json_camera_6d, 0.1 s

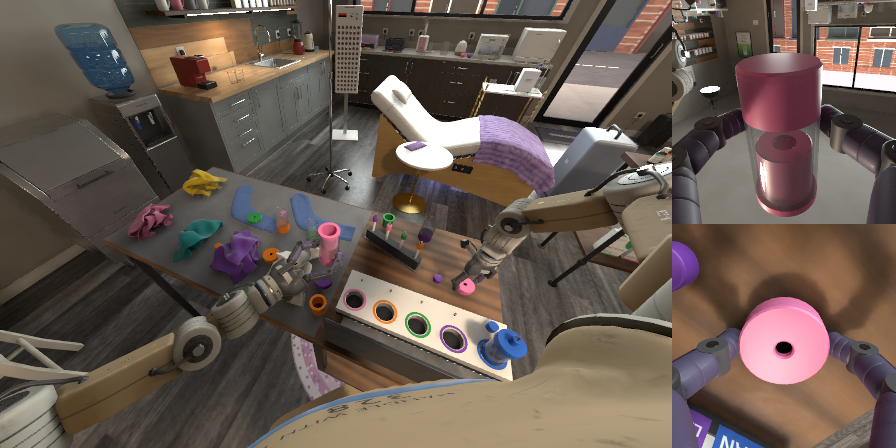R 420 198 729, -1 70 71, 96 -20 20, 52, tips 0 -34 146, 0 34 146. L -19 61 543, 74 -47 48, -67 -53 52, 42, tips 0 28 145, 0 -30 146. Base. Head -22 46. Camera 1512, 1 -70 -71
{"right": {"position": [0.420, 0.198, 0.729], "rotation": [-0.284, -0.686, 0.670, 0.959, -0.198, 0.204], "gripper": 0.052, "thumb": [0.000, -0.034, 0.146], "index": [0.000, 0.034, 0.146]}, "left": {"position": [-0.019, 0.061, 0.543], "rotation": [-0.013, 0.707, 0.707, -0.674, -0.528, 0.516], "gripper": 0.042, "thumb": [0.000, 0.028, 0.145], "index": [0.000, -0.030, 0.146]}, "base": [0.000, 0.000, 0.000], "head": [-0.385, 0.801]}

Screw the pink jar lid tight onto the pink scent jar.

{"right": {"position": [0.416, 0.174, 0.705], "rotation": [-0.293, -0.684, 0.669, 0.956, -0.203, 0.210], "gripper": 0.037, "thumb": [0.000, -0.012, 0.140], "index": [0.000, 0.002, 0.136]}, "left": {"position": [-0.019, 0.061, 0.542], "rotation": [-0.012, 0.706, 0.708, -0.674, -0.529, 0.516], "gripper": 0.027, "thumb": [0.000, 0.000, 0.134], "index": [0.000, 0.012, 0.128]}, "base": [0.000, 0.000, 0.000], "head": [-0.384, 0.801]}
